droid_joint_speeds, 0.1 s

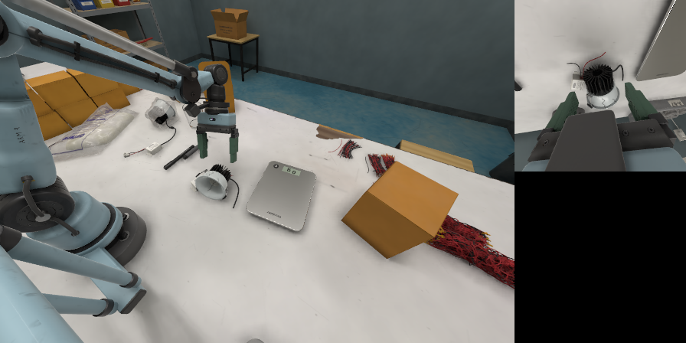R joints 9 27 125 -16 113 -27, 322 -106 100, -42 -20 -88, 27 -96 8, 88. Camera 66 -400 463, 55 34 -76, 52 -85 0

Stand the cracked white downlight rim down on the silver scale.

[0.00, 0.16, 0.41, -0.06, -0.05, 0.01, 0.06]
